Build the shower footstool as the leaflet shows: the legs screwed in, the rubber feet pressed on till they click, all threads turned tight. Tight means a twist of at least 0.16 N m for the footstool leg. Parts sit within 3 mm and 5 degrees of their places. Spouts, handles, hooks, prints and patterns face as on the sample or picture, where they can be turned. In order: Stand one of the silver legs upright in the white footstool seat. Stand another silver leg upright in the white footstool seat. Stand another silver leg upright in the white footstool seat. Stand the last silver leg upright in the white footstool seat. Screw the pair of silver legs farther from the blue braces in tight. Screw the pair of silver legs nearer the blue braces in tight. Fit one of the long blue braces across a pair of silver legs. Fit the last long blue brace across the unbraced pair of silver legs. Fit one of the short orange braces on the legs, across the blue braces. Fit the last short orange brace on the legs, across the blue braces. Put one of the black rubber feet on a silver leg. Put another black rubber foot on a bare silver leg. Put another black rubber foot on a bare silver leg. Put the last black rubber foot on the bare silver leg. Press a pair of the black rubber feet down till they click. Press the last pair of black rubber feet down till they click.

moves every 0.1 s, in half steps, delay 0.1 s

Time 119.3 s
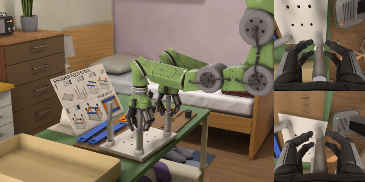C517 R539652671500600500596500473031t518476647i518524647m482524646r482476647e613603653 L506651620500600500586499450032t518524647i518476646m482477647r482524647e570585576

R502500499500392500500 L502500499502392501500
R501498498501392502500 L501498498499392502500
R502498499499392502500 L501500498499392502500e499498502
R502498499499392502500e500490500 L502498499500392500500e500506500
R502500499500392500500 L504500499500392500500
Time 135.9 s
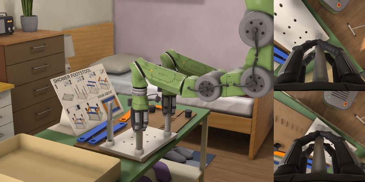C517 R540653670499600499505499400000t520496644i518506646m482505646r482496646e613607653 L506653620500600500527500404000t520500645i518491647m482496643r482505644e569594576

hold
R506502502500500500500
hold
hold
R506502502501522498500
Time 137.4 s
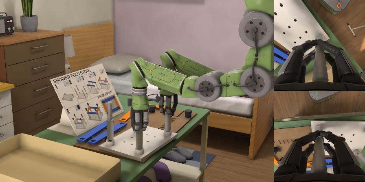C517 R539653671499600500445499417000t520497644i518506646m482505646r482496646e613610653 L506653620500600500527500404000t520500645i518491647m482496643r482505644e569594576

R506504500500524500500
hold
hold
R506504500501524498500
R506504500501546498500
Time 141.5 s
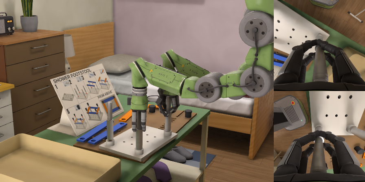C517 R539653671499600500415499553000t520496645i518504645m482506647r482498645e611616654 L506653620500600500493500400000t521499644i518490647m482497642r482506645e569595576

hold
L501498496500504500500
L501498496500520500500
L501498496500534500500
L501498496500526500500t497473480
L503498497500512500500
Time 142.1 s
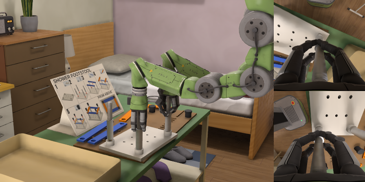C517 R539653671499600500415499553000t520496645i518504645m482506647r482498645e611616654 L506652620500600500480500402000t521498644i518490647m482498642r482506645e569595576

hold
hold
Rt498528481i500459467m500455463r500540467 L501504496t498474480i500546464m500532475r500461470
R504508499t498518488i500471479m500467476r500528479 L501506496t498485489i500535477m500522485r500472481
Rt499497498i500498495m500495494r500501496 L501506496t498508499i500508493m500498499r500497496
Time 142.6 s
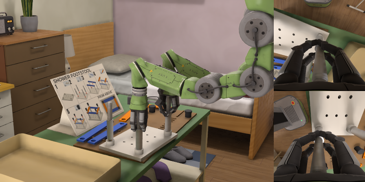C517 R539653671499600500415499553000t520495645i518504645m482506647r482498645e611616654 L506653620500600501475501403000t520498644i518490647m482498642r482506645e569595576

Rt499481502i500519501m500516499r500480501 L501506496498500499500t499525502i500487499m500479504r500516501
Rt499480502i500523502m500518500r500477502 Lt499524503i500484500m500477505r500518502
R504502499t499483503i500527504r500473504 Lt499526504i500485502m500477505r500518503
Rt499493501i500527504m500509501r500472505 Lt499512502m500489502
Ri500507500r500491501 Lt499504500m500496500r500504500
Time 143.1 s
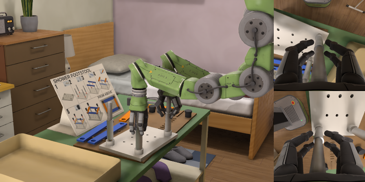C517 R540654671500600500416500554034t519475647i518525647m482523646r482476646e611616654 L505654620500600500475500403033t519525646i518476646m482475647r482524646e569596576

Ri500498500r500501500 Lt499499500m500500499r500501500
Rt500501500i500494500 Lm500501500
R502496499t500506500m500495500r500505500e504488501 L504496499t500495500i500505500m500505500r500496500e500488500
R502490499i500495500r500505500e504486501 L506492500
R502488499t500506500i500495500r500505500e500494500 L506490500t500495500i500505500m500505500r500496500
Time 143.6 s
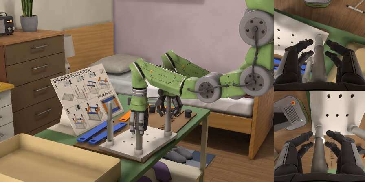C517 R540654671500600500416500554033t518477647i518526647m482523647r482474647e611616654 L506653620500600500475500403031t518524646i518477647m482476647r482524646e569595576

Rt500506500i500495500m500495500r500505500 Lt500495500i500505500m500505500r500496500
R502498499t500506500i500495500m500495500r500505500 Lt500496500i500505500m500505500r500496500
Rt500506500i500495500r500505500 Lt500496500i500505500m500505500r500496500
Rt500506500i500495500m500495500r500505500 Lt500496500i500505500m500505500r500496500
Rt500506500i500495500m500495500r500505500 Lt500496500i500505500m500505500r500496500
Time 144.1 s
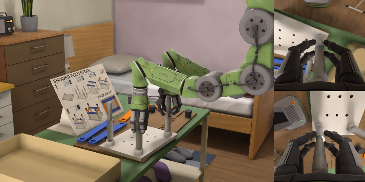C517 R540653671500600500416500554017t518486647i518519647m482516646r482481647e611615654 L506652620500600500475500403017t518517646i518484647m482483647r482519646e570594576

R502498499t500506500i500495500m500495500r500505500 L502498499t500496500i500505500m500505500r500496500
Rt500500499i500495500m500495500r500505500 Lt500496500i500505500m500505500r500496500
Ri500495500m500495500r500505500 Lt500496500i500505500m500501500r500496500
Ri500499500m500495500r500505500 Lt500496500i500505500r500495500
Rm500495500r500505500 L502500499500506500500t500496500i500505500r500501500
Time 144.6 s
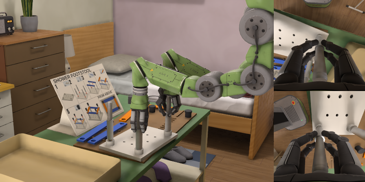C517 R540653671500600500416500554009t518488647i518513647m482510647r482488647e611615654 L506652620500600500475500403004t518511646i518491647m482487647r482514647e570594576

Rm500495500r500505500 L502500499500516500500t500496500i500504500r500501500
Rr500505500 L502498499500524500500t500496501
Rt500507497i500489495m500490495r500509495 L502498499500526500500t500499500i500503499m500503499r500498499
Rt500519490i500471484m500473482r500526484 L502500499500522500500t500488493i500520489m500520491r500480491
Rt500529482i500458471m500460468r500539469 Lt500477485i500535475m500536478r500464479
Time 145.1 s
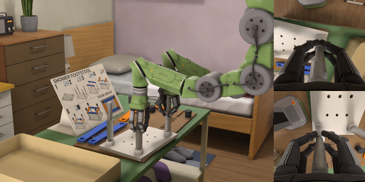C517 R540653671500600500416500554009t518488646i518513647m482507647r482493647e611615654 L506652620500600500461500408000t518507647i518493648m482487647r482515647e570594576

Ri500461473r500537471 Lt500470478i500543463m500543467r500456468
Rt499526483i500461471m500459466r500540468 L502496499t499470479i500543464m500539470r500461471
Rt499521487i500465475m500462471r500537472 Lt499476484i500537472m500532478r500469479
Rt499524484i500462471m500459466r500540468 Lt499480488i500533478m500527483r500474484
hold
Lt499478487i500535476m500528481r500472482
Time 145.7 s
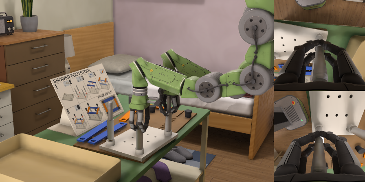C517 R540653671500600500416500554000t520496643i518506644m482504645r482495645e612615653 L506652620501600500456500410000t519505645i518496646m482495644r482506644e570594576

Rt499518489i500467478m500464474r500535475 L501494498t499475484i500538471m500532477r500468478
Rt499494504i500503503m500500502r500500502 Lt499472481i500541467m500535473r500465474
Rt499497504i500500502m500500501r500501501 L502496499501500502500t499475484i500538471m500532477r500468478
Ri500499502r500502501 L503496497t499472481i500541467m500535473r500465474
Rt499502502i500502501 Lt499471480i500543465m500537471r500463472
Rt499506497i500488494m500486493r500514493
